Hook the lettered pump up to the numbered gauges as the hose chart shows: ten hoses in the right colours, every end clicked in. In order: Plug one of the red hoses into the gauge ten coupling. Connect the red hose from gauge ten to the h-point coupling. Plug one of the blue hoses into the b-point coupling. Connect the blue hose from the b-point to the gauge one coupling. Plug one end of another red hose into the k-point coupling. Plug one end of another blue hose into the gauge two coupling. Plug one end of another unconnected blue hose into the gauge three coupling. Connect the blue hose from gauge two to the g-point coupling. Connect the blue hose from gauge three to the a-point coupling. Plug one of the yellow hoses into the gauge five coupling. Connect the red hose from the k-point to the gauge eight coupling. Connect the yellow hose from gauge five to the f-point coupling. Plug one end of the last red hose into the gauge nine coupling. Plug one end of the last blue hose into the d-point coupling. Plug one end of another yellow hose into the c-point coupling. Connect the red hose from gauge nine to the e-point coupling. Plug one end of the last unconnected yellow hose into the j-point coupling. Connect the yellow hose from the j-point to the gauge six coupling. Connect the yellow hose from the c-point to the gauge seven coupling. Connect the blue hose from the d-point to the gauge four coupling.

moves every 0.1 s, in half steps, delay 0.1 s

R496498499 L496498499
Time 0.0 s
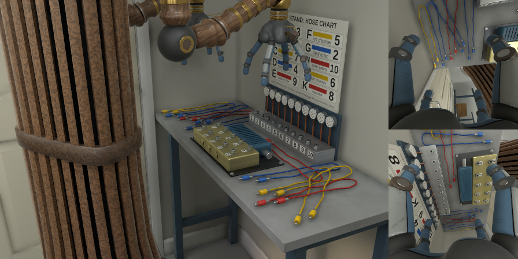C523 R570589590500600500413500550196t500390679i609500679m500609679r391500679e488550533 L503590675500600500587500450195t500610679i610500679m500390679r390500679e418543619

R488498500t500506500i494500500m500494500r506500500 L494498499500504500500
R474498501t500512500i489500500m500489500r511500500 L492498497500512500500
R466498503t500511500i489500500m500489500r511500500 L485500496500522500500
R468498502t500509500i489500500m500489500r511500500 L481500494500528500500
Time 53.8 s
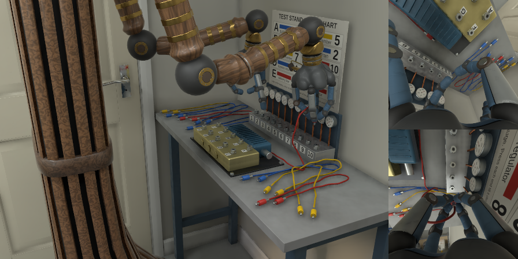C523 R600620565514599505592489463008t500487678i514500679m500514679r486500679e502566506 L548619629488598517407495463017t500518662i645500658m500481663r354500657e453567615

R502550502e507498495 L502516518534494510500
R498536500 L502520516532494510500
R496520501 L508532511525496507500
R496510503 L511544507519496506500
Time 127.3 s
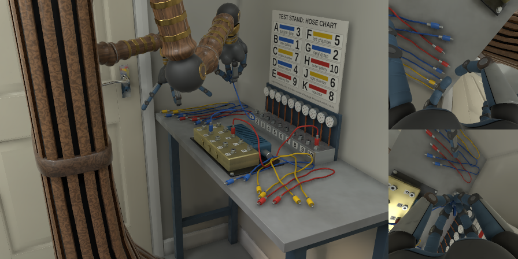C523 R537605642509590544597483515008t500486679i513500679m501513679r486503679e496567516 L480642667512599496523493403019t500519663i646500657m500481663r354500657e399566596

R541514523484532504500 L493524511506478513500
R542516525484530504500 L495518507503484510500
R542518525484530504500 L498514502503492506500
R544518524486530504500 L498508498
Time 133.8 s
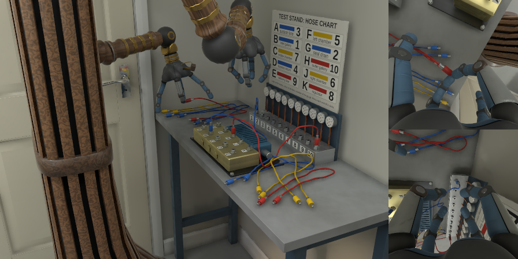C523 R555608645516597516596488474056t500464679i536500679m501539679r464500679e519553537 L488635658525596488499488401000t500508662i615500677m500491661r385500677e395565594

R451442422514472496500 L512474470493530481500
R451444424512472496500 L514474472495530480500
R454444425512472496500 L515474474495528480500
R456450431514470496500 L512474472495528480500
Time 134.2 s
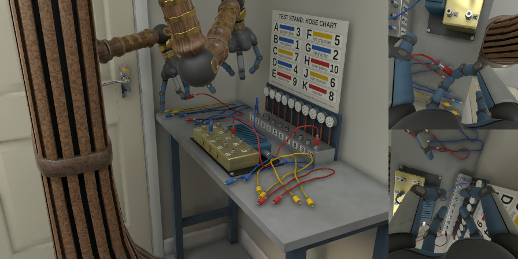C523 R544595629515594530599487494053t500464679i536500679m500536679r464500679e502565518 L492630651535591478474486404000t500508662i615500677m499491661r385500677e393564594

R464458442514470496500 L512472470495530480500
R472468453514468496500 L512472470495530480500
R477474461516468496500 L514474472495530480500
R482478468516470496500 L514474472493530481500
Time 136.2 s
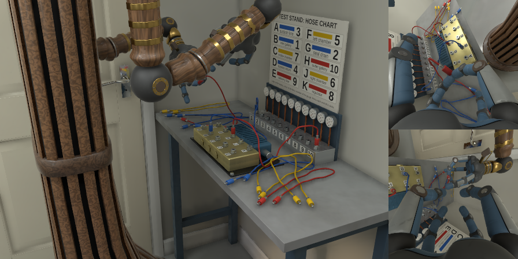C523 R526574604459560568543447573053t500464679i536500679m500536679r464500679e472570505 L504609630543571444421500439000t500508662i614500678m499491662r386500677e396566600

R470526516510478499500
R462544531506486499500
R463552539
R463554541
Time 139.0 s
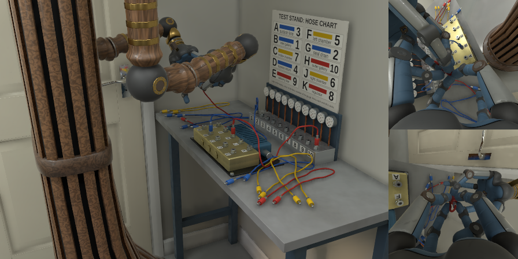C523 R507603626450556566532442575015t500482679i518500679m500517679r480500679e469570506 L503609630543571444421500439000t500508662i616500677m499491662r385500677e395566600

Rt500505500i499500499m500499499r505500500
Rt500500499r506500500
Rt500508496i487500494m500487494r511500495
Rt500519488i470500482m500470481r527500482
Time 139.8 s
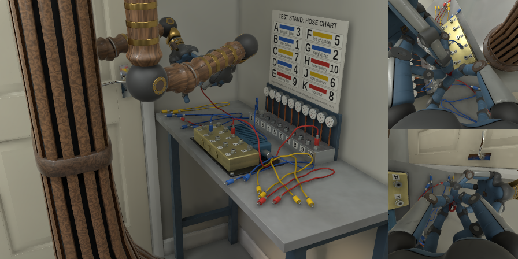C523 R507603626450556566532442575008t500487678i514501679m499515679r487497677e469570506 L503609630543571444421500439000t500508662i616500677m499491662r385500677e396566600

Rt500525483i461499470m501459469r533503474 Lt500485486m501523478
Rt500520487i468499477m501466476r526503481 Lt500487489i499500501m501520482r501500501
Ri469499478m501466477r526503482 Lt500486487m501522479
Rt500522485i465499474m501462473r530503478 Lt500484485i501500500m501525476r500500501
Rt500526482i460499469m501458467r535503473
Rt500528480i458499466m501456464r537503470 Lt500492494i501500500m501513490
L498500498t500501500i499500500m500501500
L498502498i499500500m500499500r501500500
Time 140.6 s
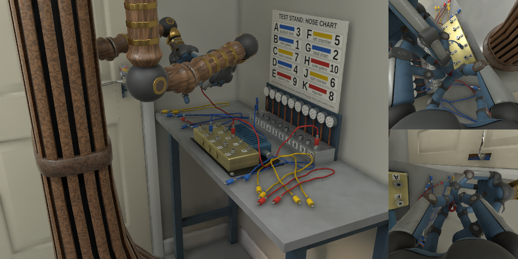C523 R507603626450556566532442575008t500487678i514501679m499515679r487497677e469570506 L503609630543571444421500439000t500508662i615500677m499491662r385500678e396566600

Rt500525482i461499470m501459468r533503474 L498502498t500502500m500498500
R498498498502500500500t500520487i468498478m502466476r526503481 L491508505t500502500m500497500
Rm502466477r526503482 L482520519t500504500m500496500
R500498498i469498478 L472510532t500508500i514500493m500492500r485500492
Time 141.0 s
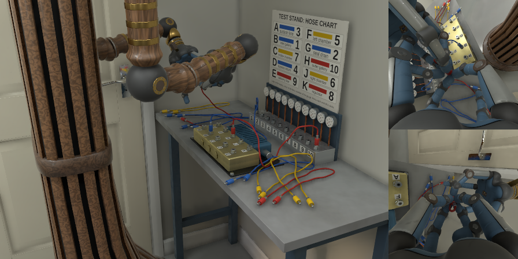C523 R507603626450556566532441574008t500487678i514502679m498515680r487497677e469570506 L503610631543571444421500439002t500511662i614500677m500489662r386500678e396566600

R500498498 L463484543i517500491r477500487
L460468548t500505501i522500488m500495501r477500486
L462466545i519500487r484500489
L471470536i514500489r489500491
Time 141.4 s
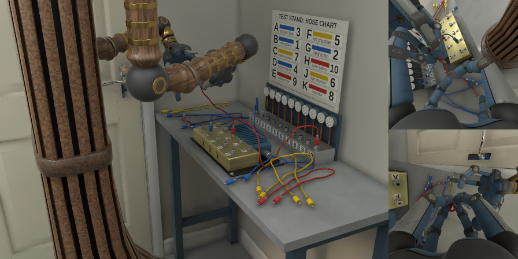C523 R507603626450556566532441574008t500487678i514502679m498515680r487497677e469570506 L495608640543570444421500439016t500518662i630500669m499482662r366500667e397567601

L479478523i509500493
L488486514r495500496
L493492505
L498494500
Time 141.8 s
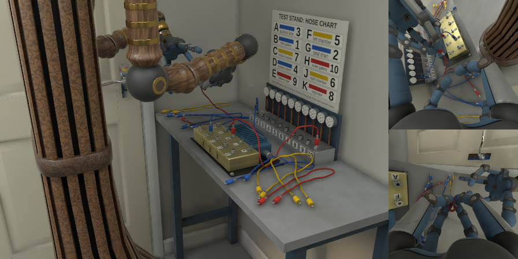C523 R507603626450556566532441574008t500487678i514502679m498515680r487497677e469570506 L491604647543571444421500439017t500519663i645500658m499481663r355500659e399567603

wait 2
L497500496
hold
Li500500499
L497498494
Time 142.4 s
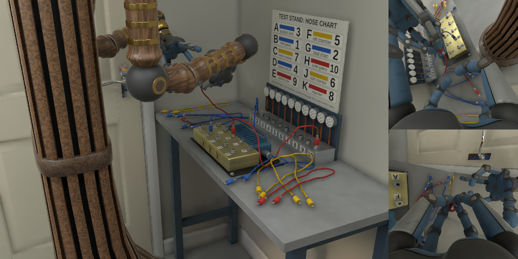C523 R507603626450556566532441574008t500487678i514502679m498515680r487497677e469570506 L490603647543571444421500439017t500519663i646500658m499481663r354500658e400567603

Li501500499
hold
hold
R511502476494502497500e490498503 L495508505503494504500
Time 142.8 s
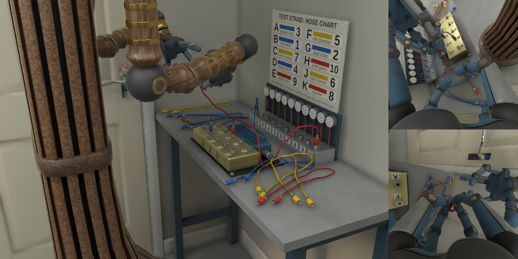C523 R507603626450556566532441574008t500487678i514502679m498515680r487497677e469570506 L490603647543571444421500439017t500519663i646500657m499481663r354500658e399567603

R524504454487504492500e480498503 L488520514503488510500
R534504437482506486500 L480528519506480515500
R540508424478508485500t500523485i465498474m502462473r530503478 L477532523508476517500
R543510418476510483500t500525482i461498470m502459468r534503474 L475534526509474519500
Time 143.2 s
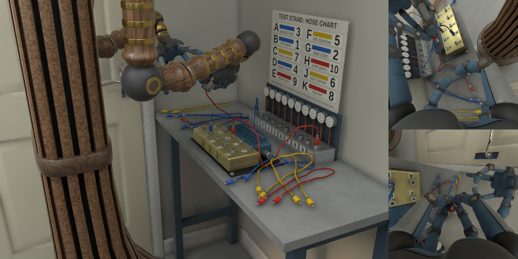C523 R512604618455564562531446578008t500487678i514502679m498515680r487497677e465570506 L488608650543575449427496432017t500519663i646500657m499481663r354500658e398567601

R547510415473508481500t500528480i458498466m502455464r537503470 L473536526509474521500
R547512415471508482500 L475538528509472521500e481494492
R549512417472510484500 L476538529509472519500
R547512417474510483500 L474538530509474519500
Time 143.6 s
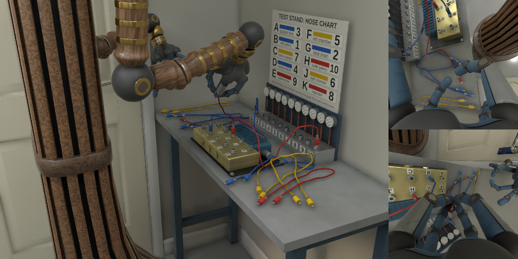C523 R522607599469580551531458585008t500487678i514502679m498515680r487497677e460570505 L482616657540584462443490418017t500519663i646500657m499481663r354500658e394566599

R547510415473508481500 L473538528509474521500
R547510415471508482500 L475538528509472521500
R547512415471510482500 L475538528511472521500
R547512415473510481500 L475538528511474521500
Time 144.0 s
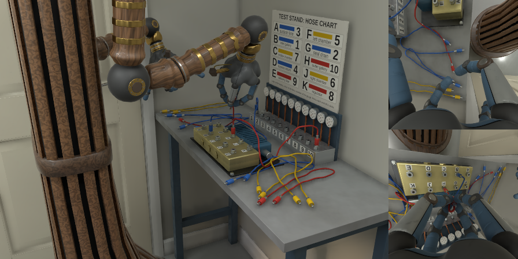C523 R533611580483592536533471590008t500487678i514502679m498515680r487497677e458569504 L477626665533591475463488408017t500519663i646500657m499481663r354500658e393565598

R546516419474508483500 L475536528509474521500
R538534436476508485500 L476538529509472521500
R529554458482506488500 L478538529509472521500
R514562482489502493500 L478538529509474519500
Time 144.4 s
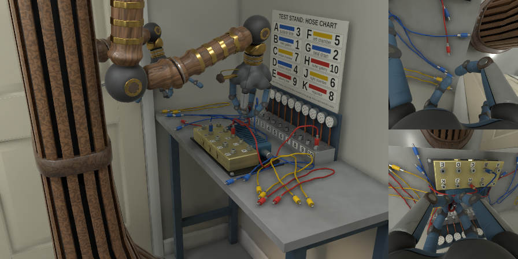C523 R543616563496598520537483591008t500487678i514502679m498515680r487497677e456569502 L471635672521597487485490402017t500519663i646500657m499481663r354500658e395565598

R504560499e491498505 L475538528509474519500
R499550504e489498506 L475536526509476519500
R498534500t500525482i462498470m502459468r533503474 L479532525509478519500
R498518498t500524483i463498471m502460469r532503475 L483526520508482515500
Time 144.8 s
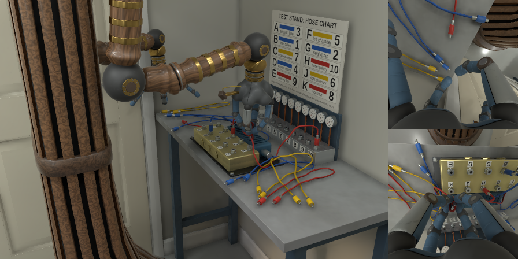C523 R545629562498599515537487592008t500487678i514502679m498515680r487497677e455569503 L466644679509600495506495400017t500519663i646500657m499481663r354500658e398566599

R500508498t500520487i469498478m502466476r526503481 L488520514506486511500
L493512505503492506500
L496508501502498502500
R498500498 L498504498
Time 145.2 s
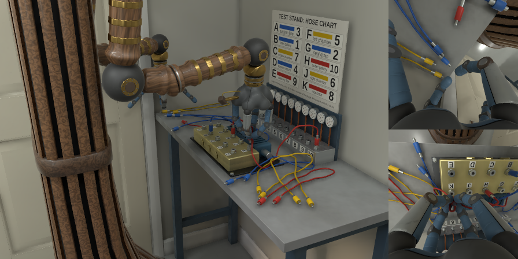C523 R545632562499599515537487592008t500487678i514502679m498515680r487497677e454569503 L463649683500600499518499402017t500519663i646500657m499481663r354500658e401567600

hold
hold
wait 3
L500498500
hold
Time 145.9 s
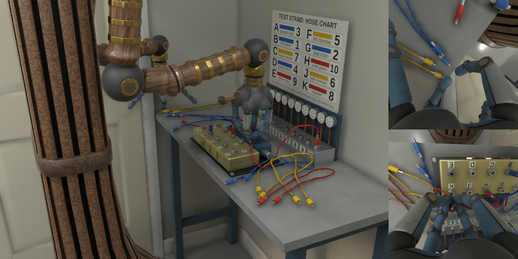C523 R545632562499599515537487592008t500487678i514502679m498515680r487497677e454569503 L463650683500600500517500402017t500519663i646500657m499481663r354500658e401567600

hold
L500498498
hold
R499500496 L500500498
R499508496504500501500 L508518501506504501500
R499516496506500503500 L515538506512508502500
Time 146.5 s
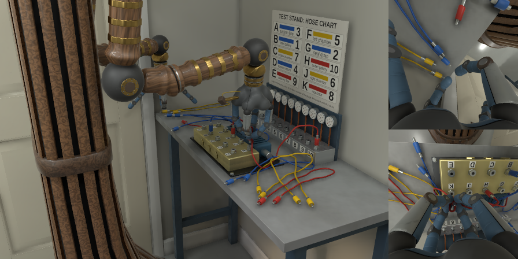C523 R545632562499599515537487592008t500487678i514502679m498515680r487497677e454569503 L463650684500600500517500402017t500519663i646500657m499481663r354500658e401567600

R499516496 L513540504510506501500
R500512498 L506534501506504499500
R498510498 L500530500
R498508498 L498524500
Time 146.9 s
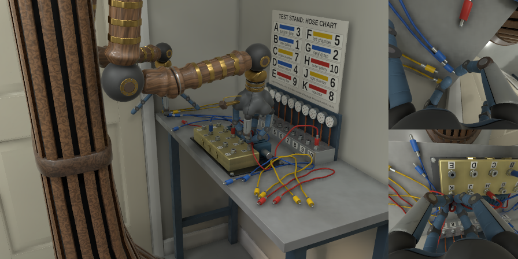C523 R545635562497598518537485591008t500487678i514502679m498515680r486497677e454569503 L466658685499600506513506401017t500519663i646500657m499481663r354500658e402568601

Rt500523485i465498474m502462472r530503477 L498512500
R500504498t500525482i462498470m502459468r534503473 L500502498
Rt500528480i458498466m502455464r537503470
hold
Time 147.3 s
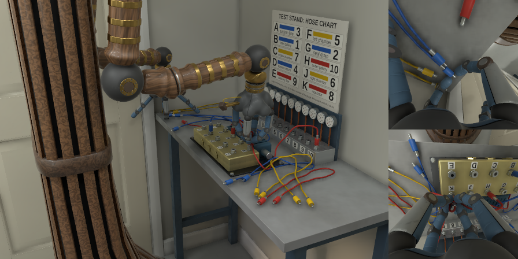C523 R545636562497598518537485591008t500487678i514502679m498515680r487497677e454569503 L466661685500600507513507401017t500518662i646500657m499481663r354500658e402568602

R498504498 Lt500498500m501503500
R498506498 Lt500496500m501505500
R500510498
R500512498 Lt500496501m500505500
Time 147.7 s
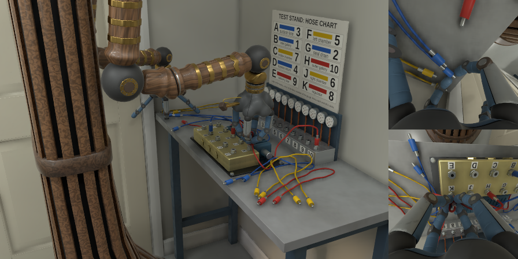C523 R545637562497598518538485591008t500487677i514502679m498515680r487497677e454569503 L466662685500600507513507401013t500516662i646500657m500483663r354500658e402568602

R498514498 Lt500496501m500502500
R497516496 Lt500498498i499500501m500505496
R497518496 Lt500491493i493500506m500515489r504500503
Lt500486488m500523481r507500506
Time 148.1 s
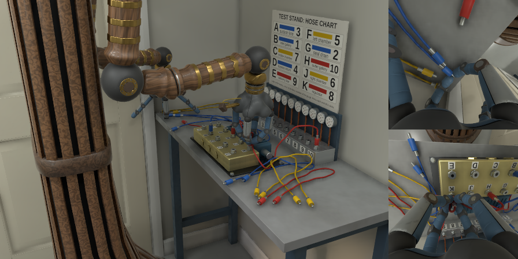C523 R545637562498598518537484591008t500488677i514502678m498515679r487497677e454569503 L466661685500600507513507401005t500512663i646500657m500487663r354500658e402568602

Lt500485488i492500506m500522482r508500507
R500516498 Lt500490492i492500506m500515489r508500506
Lt500493495i492500506m500511492r508500506
Li492500505r508500506
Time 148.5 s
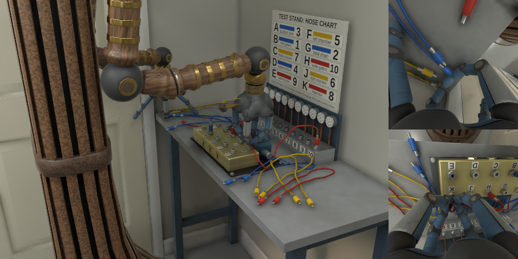C523 R545637562498598518537484591008t500488677i514502678m498515679r487497677e454569503 L466661685500600507513507401000t500510660i637500664m500491660r362500665e402568602

R500520498 L500494498t500491493i492500505m500514489r508500505
R500522498 L500490498500500502500t500489491i492500505m500517486r508500505
L500486498i492500505r504500502
L502486498i492500505m500516487r505500503
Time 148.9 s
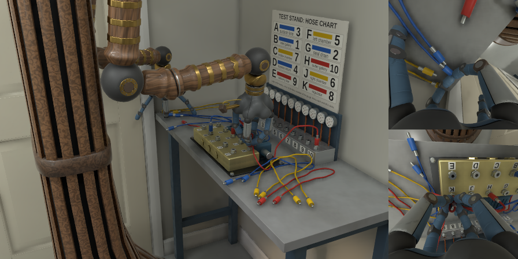C523 R545638562498598518537484591008t500488677i514502678m498515679r487497677e454569503 L466660685500600507513507401000t500510661i630500669m500491660r373500672e402568601

L502492498t500490493i491500505m500514490r505500503
Lt500493495i491500504m500509494r506500503
Li493500504m500511492r503500501
Li495500502r502500501
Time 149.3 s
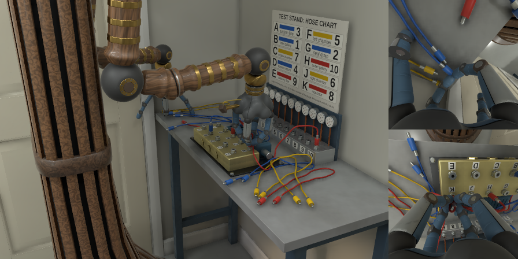C523 R545638562498598518537484591008t500488677i514502678m498515679r487497677e454569503 L466659685499600507513507401000t500510662i620500675m500492661r378500675e402568601

L500496498t500490492m500515488r502500501
R498510498 L499482496t500488490m500518485r503500501
R498504498 L501468494r502500501
R500500498 L503458492t500491493i498500501m500513490r503500501
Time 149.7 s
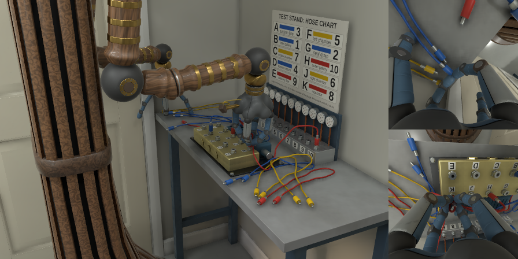C523 R545638562498598518537484591008t500488677i514502678m498515680r487497677e454569503 L466657685499600507513507401000t500510662i616500677m500492661r381500676e401567601

R500496498 L503456490i499500501r503500501
L503462492r502500501
Rt500526482i461498469m502458467r534503473 L501472494t500489491i501500500m500516487r501500500
Rt500520487i468498478m502465476r527503481 L499486496t500490492i499500500m500515488r501500500
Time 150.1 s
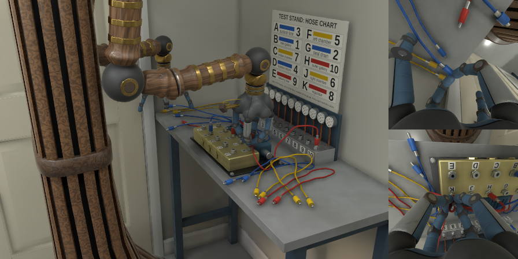C523 R545638562497598517537485591008t500487678i514502679m498515680r487497677e454569503 L466648683499600507513507401000t500510662i615500678m500492661r385500677e400567600

Ri469498479m502466477r526503482 Lt500492494m500512491
Ri469498478 Li500500499
R498496498t500520487 Lr499500500
Rt500519488m502467477 L501496496
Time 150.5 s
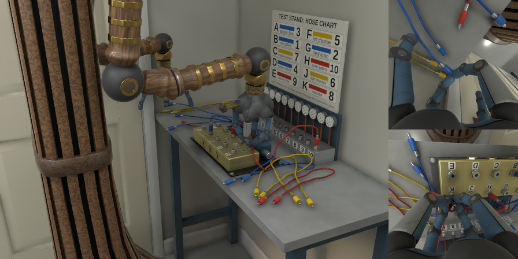C523 R545638562497598517537485591008t500487678i514502679m498515680r486497677e454569503 L467647683499600507513507401000t500510662i614500677m500492661r386500677e400567600

R498498498t500510492i481498485m502478484r516503488 L511490490497506494500
Rt500492499i503499496m502502495r495503498 L524486483494514489500
R497500496t500484500i520499500m502519499r480503501 L535480475494522485500t500491493i501500500m500514489
Rt500481501i523499501m502522500r477504502 L543474472491526481500
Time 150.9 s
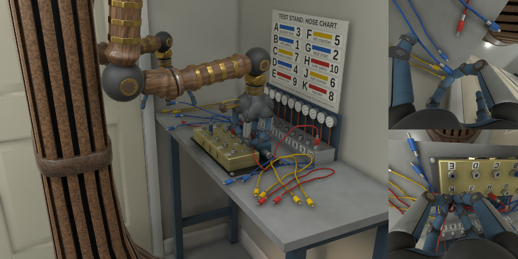C523 R545638562497598517537485591013t500483677i516501676m499516677r484497676e454569503 L471644680505600504506504400000t500510662i615500677m500492662r385500677e399567599

R498486498t500482502i521499503m501522502r478502503 L546472470489526479500
R500472498t500491501i509500501m501516501r490501501 L550472469489528479500t500489491m500516486
R501456494i502500501m500508501r498500501 L552472469489528479500t500487489m500519484
R501442490i499500500m500500501r502500500 L550472469489528479500t500485488m500521481
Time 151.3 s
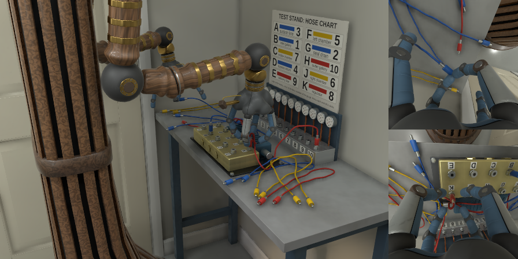C523 R545634561498598518538485591056t500464678i537500679m500539678r462500678e454569503 L482638673520598494484497401000t500510662i616500677m500492662r385500677e399567600

R501426490502500502500m500496500 L550470467489528479500t500484486m500524478
R501416496504500503500m500495500 L550470469489528477500t500482484m500526475
R499420522511496509500 L550472469487528478500
R497430553518492514500 L548472469487528480500
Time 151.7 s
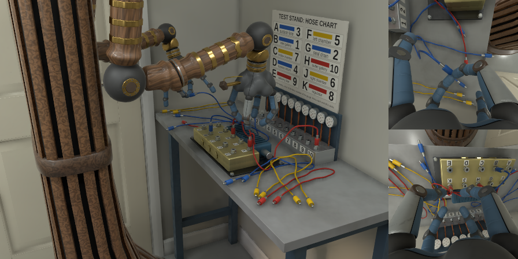C523 R546617561496598520537482591054t500464679i536500679m500537679r463500679e455569503 L494632666532593480462493408000t500509662i616500677m500492662r385500677e401567602

R496444573524490517500 L550472469489528479500
R495454583527488521500 L552472469489528479500
R494458588529488520500 L550472469489528479500
R494456590531488520500 L550472469489528479500
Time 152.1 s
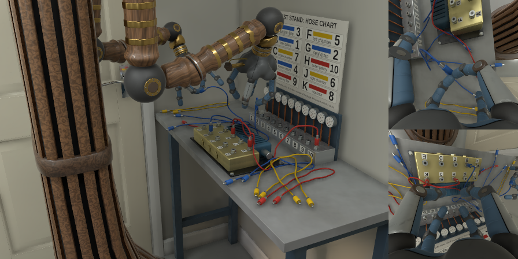C523 R545605579482592536533471590053t500464679i536500679m500536679r463500679e468570504 L506626659540585465442493419000t500509662i616500677m500492662r385500677e407569606

R492456588531490520500 L550472469489528479500
R492456588531490520500 L550472469489526479500
R492458590531490520500 L548470469489524481500
R494458590531488520500 L542468468492520485500t500484485i499500501m500524476
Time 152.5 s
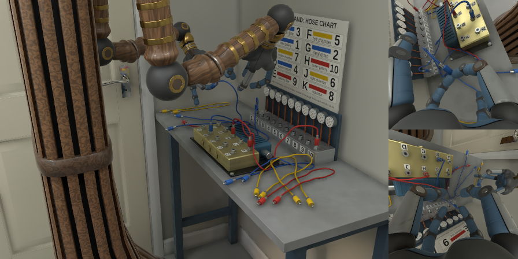C523 R543595599466578553531457584053t500464679i536500679m500536679r463500679e482570506 L518619651543575450426498433000t500509662i616500677m500492662r385500677e415570610

R494458590531488520500 L532468469495512491500t500486487m500522479r501500500
R490462588529490518500 L521472475t500489490i496500502m500517485r504500501
R480488579522494513500 L508482485t500492494m500513490
R471518568515498510500 Li498500500r501500500
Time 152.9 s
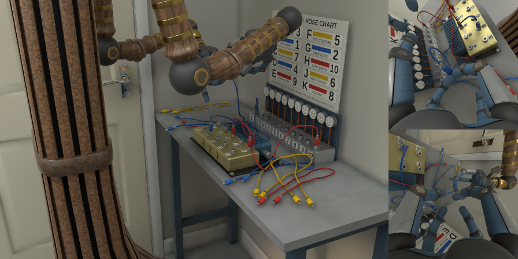C523 R541587620452561563531445577053t500464679i536500679m500536679r463500679e496567509 L524613645543571444421500439000t500509662i614500678m500492662r387500678e419570612

R465538555511500505500 Li501500499r498500499
R467546543
R472542532
R481530523
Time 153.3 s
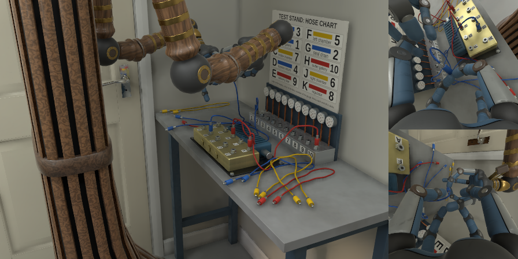C523 R534595632449556565532441575053t500464679i536500679m500536679r463500679e497567511 L524613645543571444421500439000t500509663i613500678m500492662r387500677e419570612

R487518512
R495510505 Lt500492493i502500500r498500500
hold
hold
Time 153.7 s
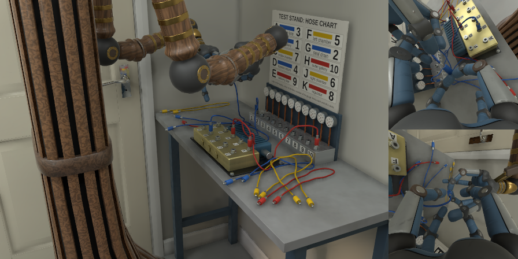C523 R532599635450556566532441574053t500464679i536500679m500536679r463500679e497567512 L524613645543571444421500439000t500509663i615500677m500492662r385500677e419570612

R497498496
hold
hold
hold
R491514507t500504500i495500500m500496500r504500500
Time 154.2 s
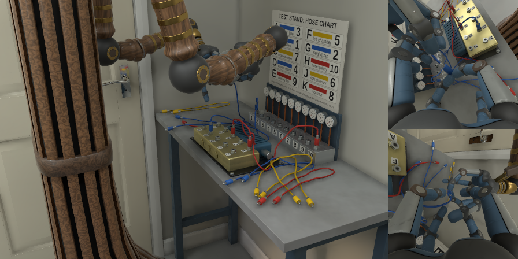C523 R532598635450556566532441574053t500464679i536500679m500536679r463500679e496567512 L524613645543571444421500439000t500509663i616500677m500492662r384500677e419570612

R482528519
R481530521t500504500i495500500m500496500r504500500
R482526519t500504500i495500500m500495500r505500500
R486518514t500504500i495500500
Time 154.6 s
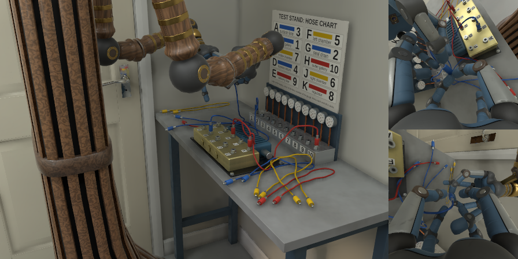C523 R529603638450556566532441574045t500468679i532500679m500532679r467500679e496567513 L524613645543571444421500439000t500510663i616500677m500492662r384500677e419570612

R489512508t500504500i495500500m500495500r505500500
Rt500504500i495500500m500495500r505500500
R498500498t500504500i495500500m500495500r505500500
Rt500504500i495500500m500495500r505500500
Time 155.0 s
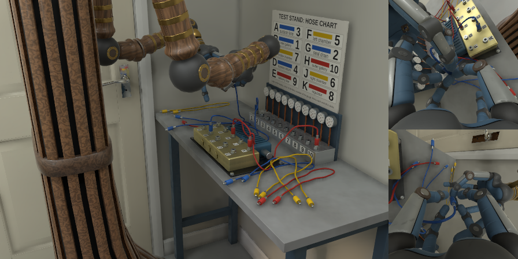C523 R527607641450556566532441574035t500472679i527500679m500527679r472500679e496567513 L524613645543571444421500439000t500510663i616500677m500492662r384500677e419570612

Rt500504500i494500500m500495500r505500500
Rt500504500i494500500m500495500r505500500
Rt500504501i494500500m500495500r505500500
Rt500504501i494500500m500495500r505500500
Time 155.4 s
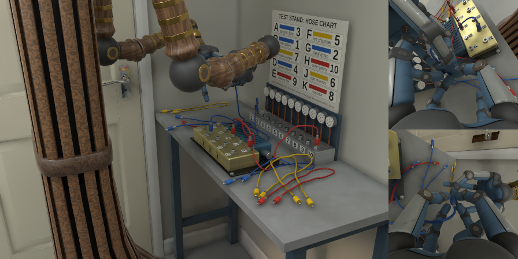C523 R527607641450556566532441574025t500477679i520500679m500522679r478500679e496567513 L524613645543571444421500439000t500510663i616500677m500492662r384500677e419570612

Rt500505500i494500500m500495500r505500500
Rt500506500i494500500m500494500r506500500
Rt500506499i498500499m500494499r506500499
Rt500501499m500496499r501500499
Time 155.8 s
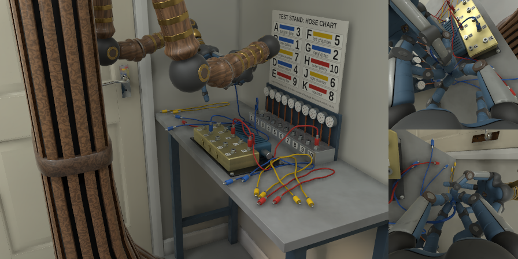C523 R527607641450556566532441574014t500483679i515500680m500516679r483500680e496567513 L524613645543571444421500439000t500510663i616500677m500492662r384500677e419570612

Rt500511493i481500489m500483490r517500490
Rt500521486i466500477m500469478r531500478
Rt500522486i466500477m500469478r531500478
Rm500470479
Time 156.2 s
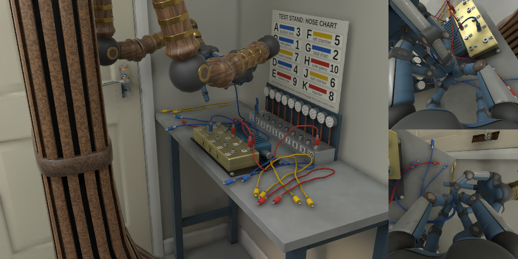C523 R527607641450556566532441574009t500485678i513500679m500514679r485500679e496567513 L524613645543571444421500439000t500510663i616500677m500492662r384500677e419570612

Rt500520487i468500478r530499479
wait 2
L498500498t500496496m500507495
Lt500501500m500501500
L496500501m500499500
L494502503t500502500m500498500
L487512510t500502500m500497500
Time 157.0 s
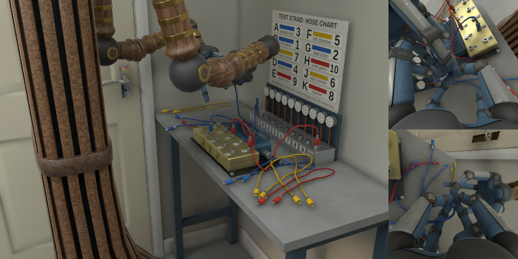C523 R527607641450556566532441574009t500485678i513500679m500513678r485500678e496567513 L524613646543571444421500439000t500511663i616500677m501491663r384500677e419570612

L479518523t500503500m500497500
L469500536t500507500i513500493m500492500r487500493
L462476545i517500491m499492500r483500491
L462466545i521500487r479500487
